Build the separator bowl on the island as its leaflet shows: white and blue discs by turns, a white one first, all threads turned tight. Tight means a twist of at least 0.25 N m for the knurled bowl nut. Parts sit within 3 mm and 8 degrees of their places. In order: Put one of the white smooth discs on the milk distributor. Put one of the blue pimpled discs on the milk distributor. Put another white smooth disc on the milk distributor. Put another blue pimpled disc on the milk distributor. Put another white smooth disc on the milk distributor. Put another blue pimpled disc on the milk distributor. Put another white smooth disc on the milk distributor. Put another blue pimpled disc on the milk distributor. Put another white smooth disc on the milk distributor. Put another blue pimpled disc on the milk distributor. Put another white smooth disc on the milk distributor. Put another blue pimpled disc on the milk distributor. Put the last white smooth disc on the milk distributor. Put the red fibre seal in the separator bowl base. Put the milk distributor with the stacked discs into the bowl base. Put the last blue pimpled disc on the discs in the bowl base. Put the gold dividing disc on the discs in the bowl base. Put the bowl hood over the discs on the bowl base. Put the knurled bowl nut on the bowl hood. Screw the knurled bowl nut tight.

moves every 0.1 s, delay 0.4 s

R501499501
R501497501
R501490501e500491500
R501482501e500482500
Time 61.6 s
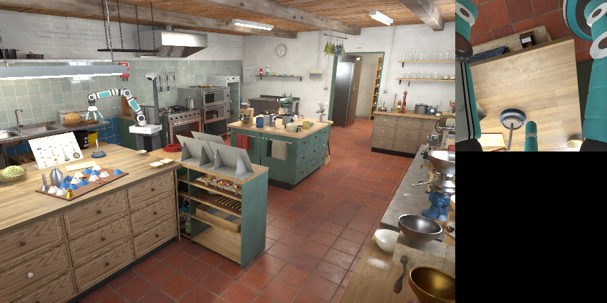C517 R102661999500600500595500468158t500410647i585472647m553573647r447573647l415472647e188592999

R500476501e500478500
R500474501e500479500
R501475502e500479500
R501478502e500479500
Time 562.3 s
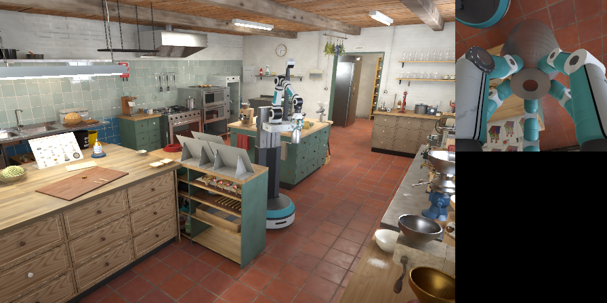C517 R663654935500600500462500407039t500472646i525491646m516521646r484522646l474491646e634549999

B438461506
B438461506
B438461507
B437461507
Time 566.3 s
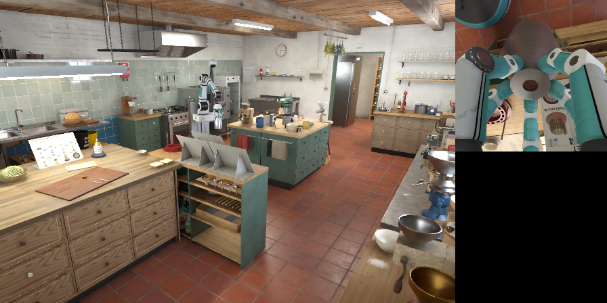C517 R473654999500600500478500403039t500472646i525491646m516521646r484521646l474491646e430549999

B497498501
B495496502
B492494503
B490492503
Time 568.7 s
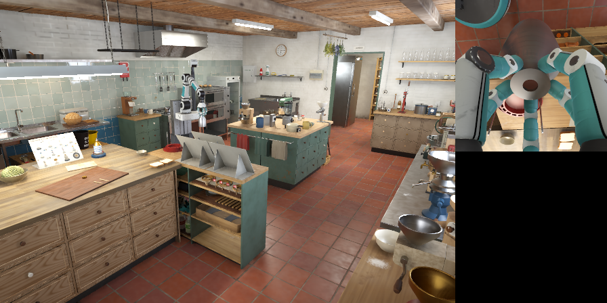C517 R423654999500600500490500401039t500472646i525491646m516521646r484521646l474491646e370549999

B452460516
B451459517
B451458518
B450458518
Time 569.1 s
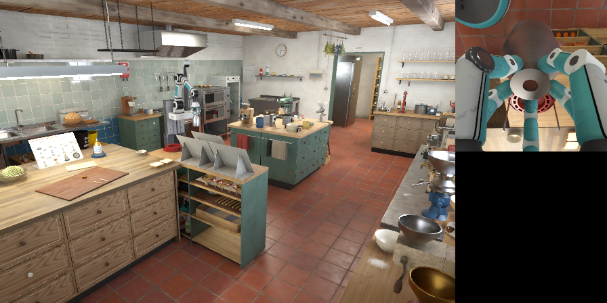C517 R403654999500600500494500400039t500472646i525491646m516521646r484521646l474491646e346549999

B449457518
B448457518
B447456518
B447455518
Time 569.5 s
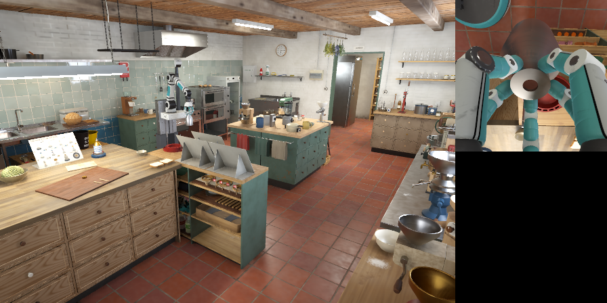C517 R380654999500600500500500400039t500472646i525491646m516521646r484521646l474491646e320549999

B447455519
B447455519
B446455519
B446455519
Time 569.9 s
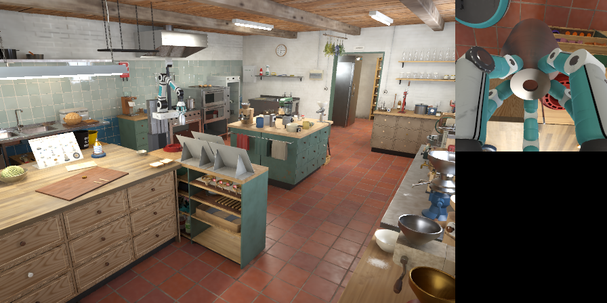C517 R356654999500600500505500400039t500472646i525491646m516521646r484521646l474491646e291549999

B447455518
B447455518
B447456519
Rr511483490l522506488 B447456519
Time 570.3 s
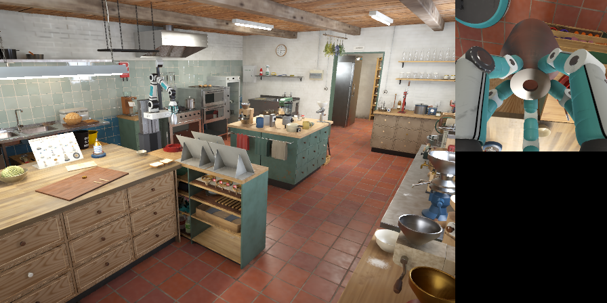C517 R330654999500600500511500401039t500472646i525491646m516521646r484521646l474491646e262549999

B448456518
B448457518
B449457518
B450458517
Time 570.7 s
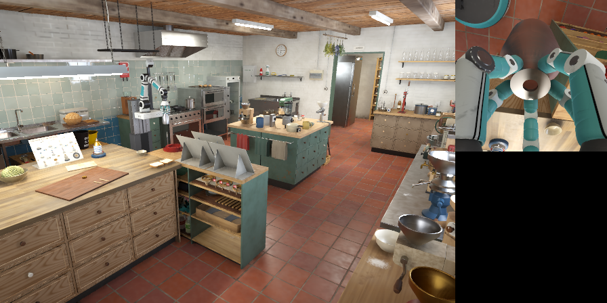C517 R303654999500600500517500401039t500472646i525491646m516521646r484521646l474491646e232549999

B451459517
B452459517
B452460517
B453461516
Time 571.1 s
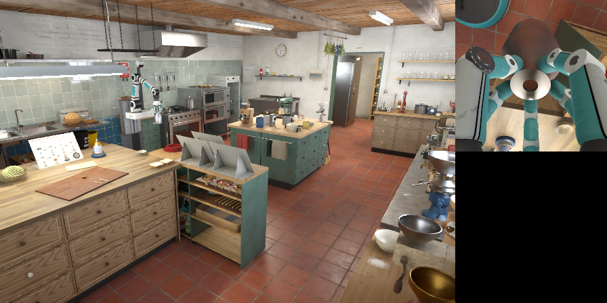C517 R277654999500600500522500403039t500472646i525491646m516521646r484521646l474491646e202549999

B455462516
B457463515
B458465515
B459466514
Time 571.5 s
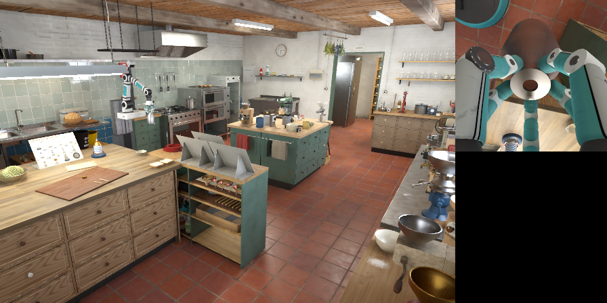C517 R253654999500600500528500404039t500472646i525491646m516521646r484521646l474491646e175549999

B460467514
B462469513
B464470512
B466471512
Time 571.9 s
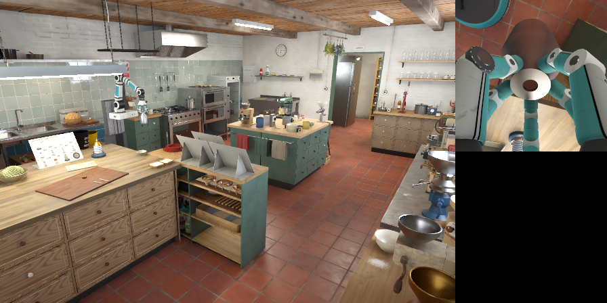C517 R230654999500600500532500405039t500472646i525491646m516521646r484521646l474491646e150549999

B468473512
B469475511
B471476510
B473478509
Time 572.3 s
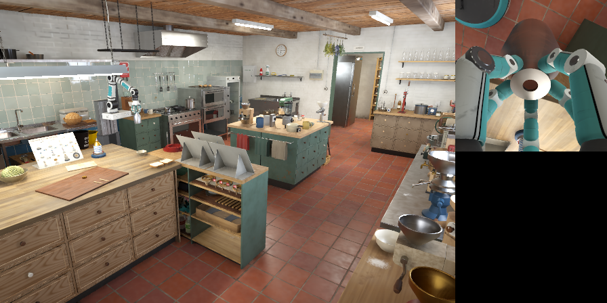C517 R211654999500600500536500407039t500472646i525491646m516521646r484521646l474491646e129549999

B476480508
B478482508
B480483507
B481485506
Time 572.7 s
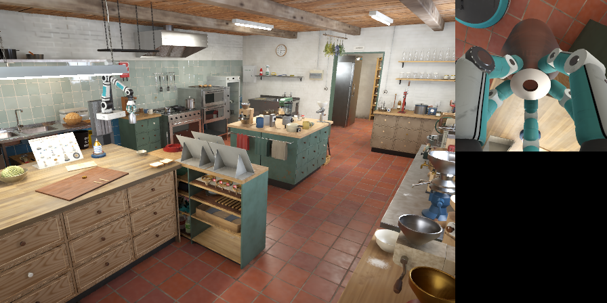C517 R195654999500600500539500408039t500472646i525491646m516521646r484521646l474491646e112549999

B484487506
B486489505
B489491504
B491492503
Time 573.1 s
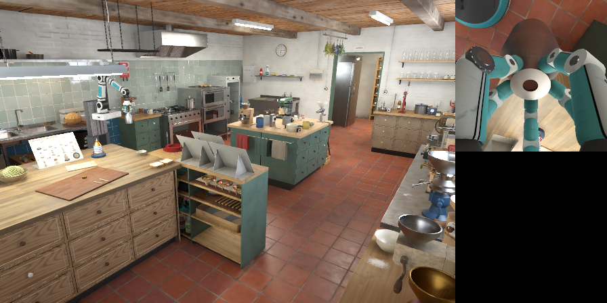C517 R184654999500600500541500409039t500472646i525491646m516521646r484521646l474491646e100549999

B493494502
B495496501
hold
hold
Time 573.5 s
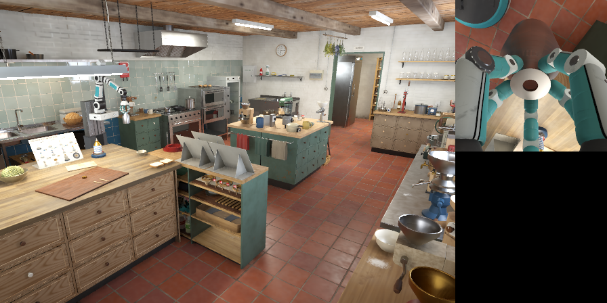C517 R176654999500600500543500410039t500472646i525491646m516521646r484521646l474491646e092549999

hold
B501499499
B503494495
B508485487
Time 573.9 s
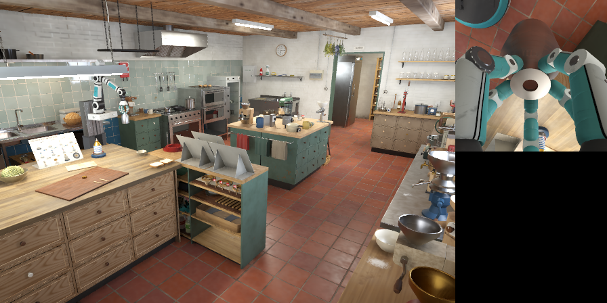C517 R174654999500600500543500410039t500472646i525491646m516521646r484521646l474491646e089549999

B514475479
B519466471
B522459465
B525453460
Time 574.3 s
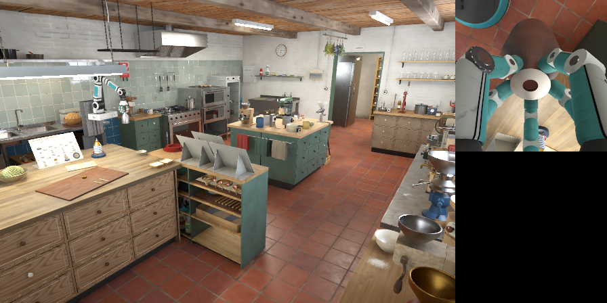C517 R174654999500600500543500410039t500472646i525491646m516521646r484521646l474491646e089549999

B527448455
B529444452
B530442450
B530442450
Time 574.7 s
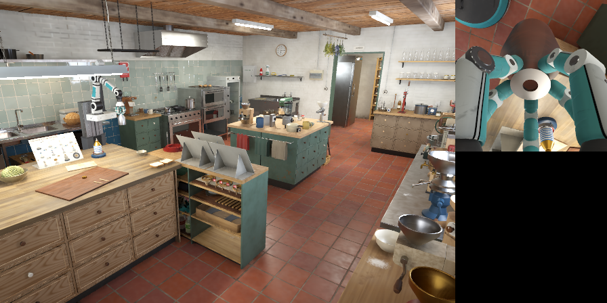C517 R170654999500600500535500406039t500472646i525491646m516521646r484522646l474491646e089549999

B530443451
B528446454
B526451458
B523457463
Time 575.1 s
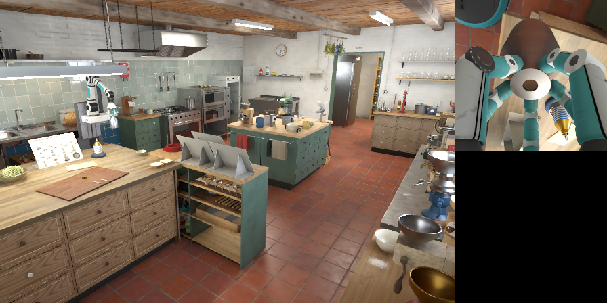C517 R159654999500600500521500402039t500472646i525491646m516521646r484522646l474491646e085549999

B519465469
B515473476
B510481483
B505490491
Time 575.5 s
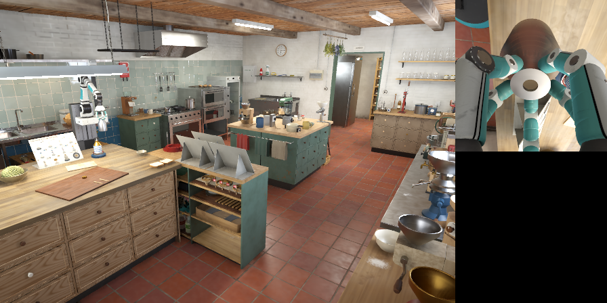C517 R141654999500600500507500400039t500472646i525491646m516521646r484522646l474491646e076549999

hold
hold
hold
hold
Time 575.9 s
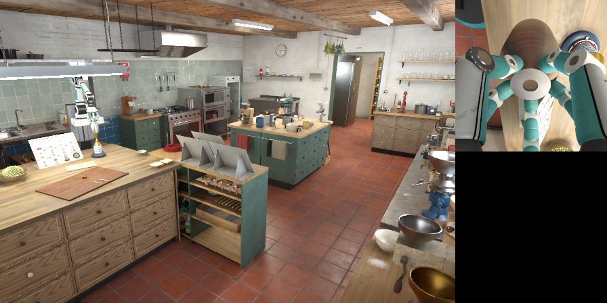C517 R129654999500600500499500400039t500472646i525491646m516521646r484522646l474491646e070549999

hold
hold
hold
hold
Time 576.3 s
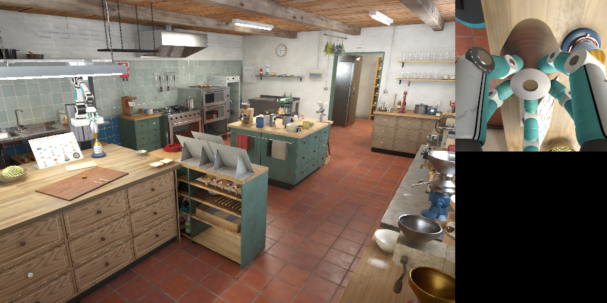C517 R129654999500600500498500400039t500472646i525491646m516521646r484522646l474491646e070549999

R504498490
R510498478
R516499467
R520499460
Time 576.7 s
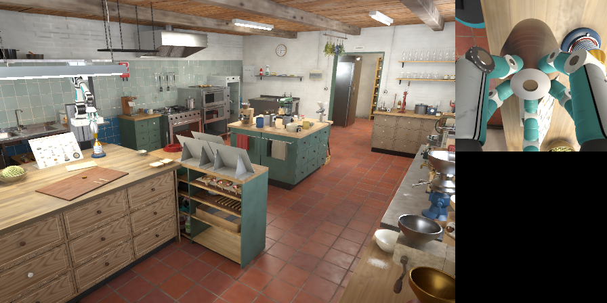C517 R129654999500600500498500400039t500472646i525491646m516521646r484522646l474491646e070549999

R521499457
R520498458
R520498459
R520498459
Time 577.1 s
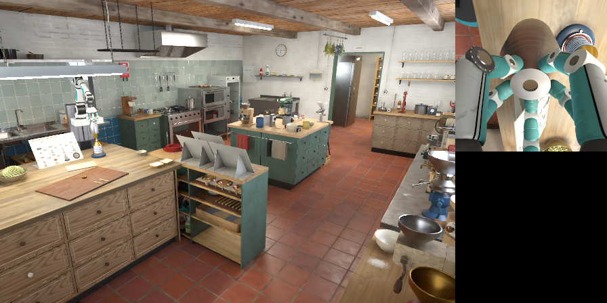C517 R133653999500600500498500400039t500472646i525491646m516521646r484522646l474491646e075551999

R521498458
R520499459
R514506469
R508513481
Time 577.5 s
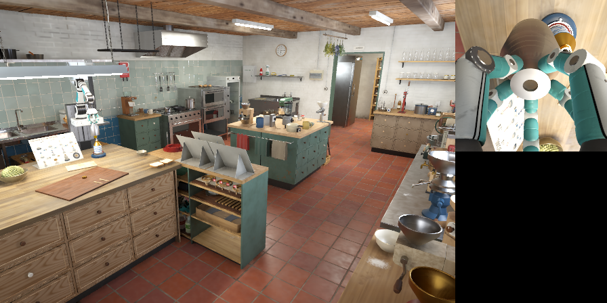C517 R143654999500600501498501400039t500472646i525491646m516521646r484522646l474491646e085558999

R503516493
R500515499
R499509501
Rt500518491i480507489m488483490r510482490
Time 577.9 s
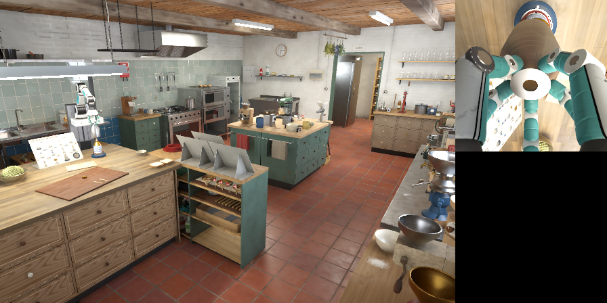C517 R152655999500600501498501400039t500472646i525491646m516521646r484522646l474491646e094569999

hold
hold
hold
R498505501
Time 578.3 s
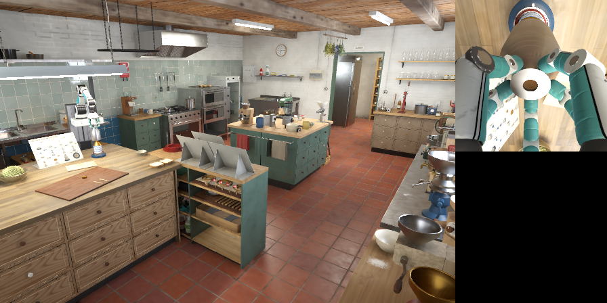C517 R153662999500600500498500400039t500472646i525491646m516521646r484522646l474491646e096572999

R499512501
R499520501
R499527501
R498534501
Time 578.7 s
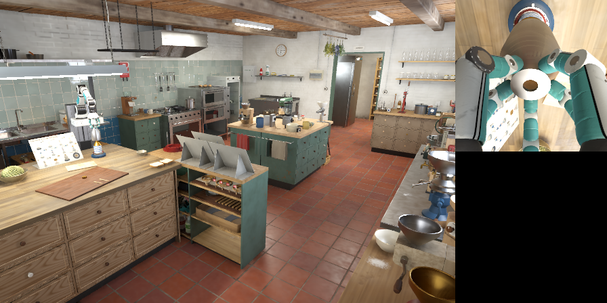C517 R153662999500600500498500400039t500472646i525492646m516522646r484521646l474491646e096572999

R498536500
R498537500
R499535500
R499529501i479505489m489482489r511482490
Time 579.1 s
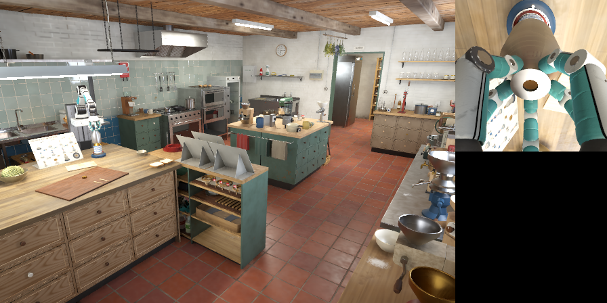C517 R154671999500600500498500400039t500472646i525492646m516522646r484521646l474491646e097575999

R498521501
R498515501
R498512501
R499506501
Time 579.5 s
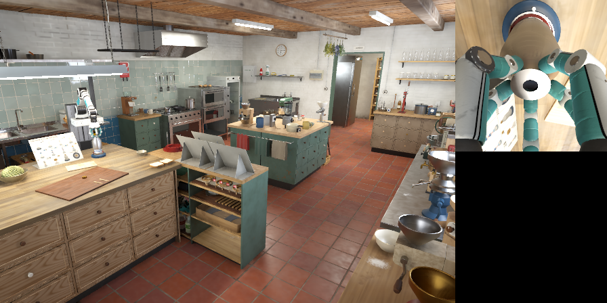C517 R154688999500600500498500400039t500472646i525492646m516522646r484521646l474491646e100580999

hold
hold
Rt500513494i484504493m491486493r509487493l517504492
Rt500505498i494502498m497495498r503495498l506502498
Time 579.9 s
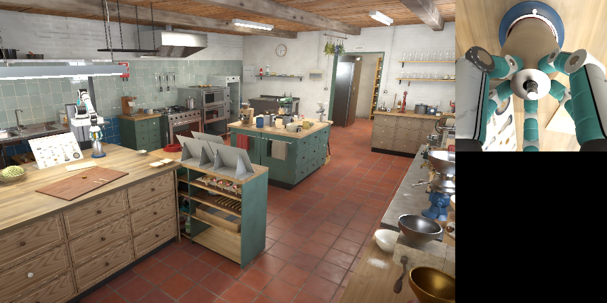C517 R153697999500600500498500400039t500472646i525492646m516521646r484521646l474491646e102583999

Rt500499500i501500500m500501500r499500500l499500500
R498500500
Rt500499500m500500499r499500500
Ri500500499l499500500
Rt500497500i502499500m502502500r499502500l497499500
Rt500493500i507497500m505507500r495507500l493498500
Rt500492500i509497500m506508500r495508500l493498500
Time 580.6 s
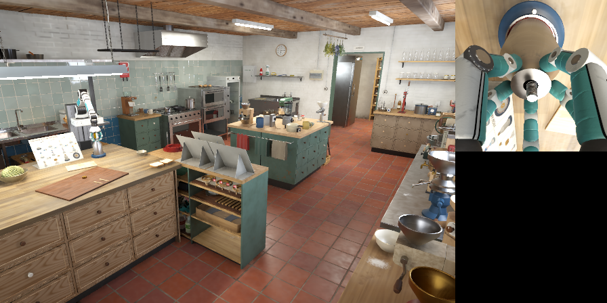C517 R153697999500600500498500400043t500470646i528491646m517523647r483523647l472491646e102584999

R499499501t500496500i506498500m504506500r496506500
Rm501502500
hold
R499496500
R499486500
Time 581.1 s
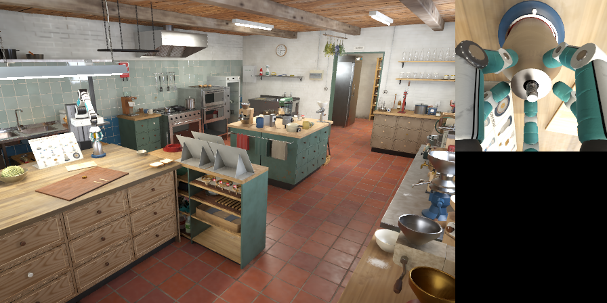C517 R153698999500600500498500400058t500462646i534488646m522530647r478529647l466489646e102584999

R498473501
R497460503
R496455507499499500500
R492460516496491501500
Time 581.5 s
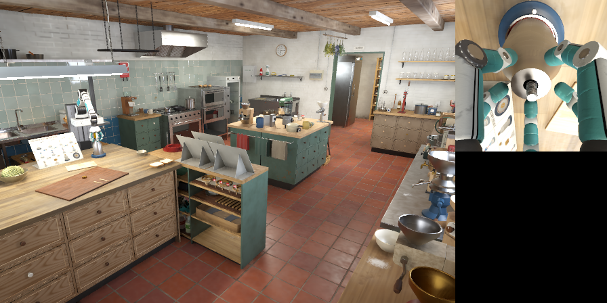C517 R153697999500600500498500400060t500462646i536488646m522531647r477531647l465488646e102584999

R487469525493482502500
R483475531491478502500
R482478535490477501500
R481479536489477501500
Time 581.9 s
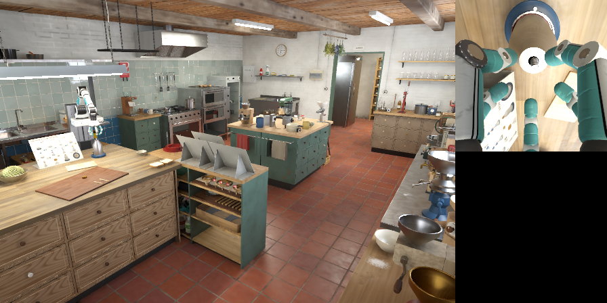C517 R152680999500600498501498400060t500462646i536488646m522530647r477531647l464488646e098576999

R481480536489477502500
R481480536490477502500
R481480535490478502500
R481480535490478502500
